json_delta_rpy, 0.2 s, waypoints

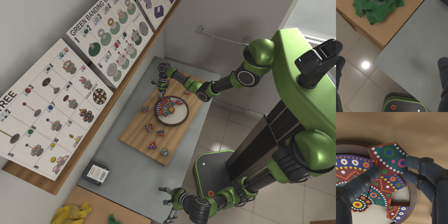R 479 -549 75, 0 -1 -100, -42 -91 1, 32, tips 0 -25 146, 12 25 147, -12 24 147. L 576 258 316, 57 4 -82, 7 -100 0, 126, tips 0 75 145, 12 -74 147, -12 -74 147. Base. Camera 579 374 1357, -8 -51 -86, -99 15 0

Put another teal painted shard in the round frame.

{"right": {"position": {"x": -27.9, "y": 108.6, "z": 0.5}, "rotation": {"roll": -0.1, "pitch": 0.1, "yaw": -18.2}, "grip": 0.14, "thumb": {"thumb_x": 0.0, "thumb_y": 9.7, "thumb_z": -2.8}, "index": {"index_x": 0.0, "index_y": -8.1, "index_z": -1.9}, "middle": {"middle_x": 0.0, "middle_y": -8.2, "middle_z": -2.6}}, "left": {"position": {"x": 0.2, "y": -0.1, "z": 0.0}, "rotation": {"roll": -0.1, "pitch": 0.0, "yaw": 0.0}}, "base": {"forward": 0.3, "left": 0.5, "turn_left": 0.0}}
